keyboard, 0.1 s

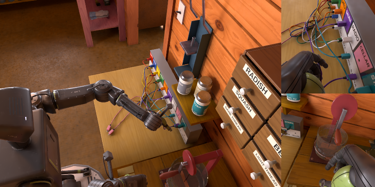R -10 871 276, -2 93 37, 100 0 5, 12, tips 15 28 125, 15 65 125, 6 44 74, -10 41 66, -22 39 59. L 147 1037 611, 60 80 -2, 42 -34 -84, 44, tips 15 -8 124, 15 -91 125, 6 -44 74, -10 -40 66, -21 -39 59. Base. Camera 1125, 1 78 62, 100 -1 0

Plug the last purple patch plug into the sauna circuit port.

L> a2 r1 s1 k1 e1 j2 z5 index -1 4 1
